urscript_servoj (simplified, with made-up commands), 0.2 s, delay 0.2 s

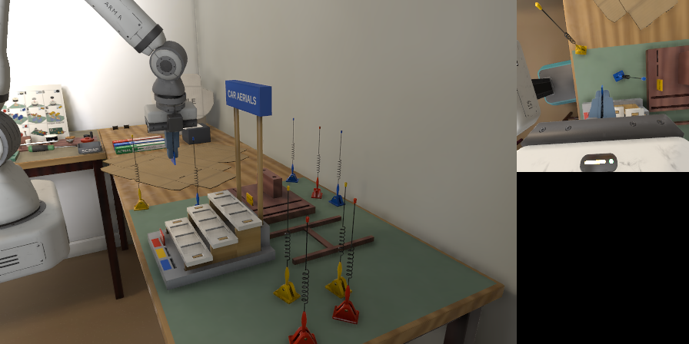R joints 14 9 130 21 45 67, 427 -31 191, 3 25 -97, 99 -11 0, 1. Torso joints 479. Base. Camera 159 -866 431, 50 80 -33, 85 -53 -1
servoj([0.2368, 0.1511, 2.2660, 0.3627, 0.7889, 1.1770])
rq_move(252)
set_torso([0.479])
set_base([0.000, 0.000, 0.0000])

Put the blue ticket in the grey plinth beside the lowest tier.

servoj([0.4983, 0.2261, 2.3147, 0.3509, 0.7292, 0.9019])
rq_move(255)
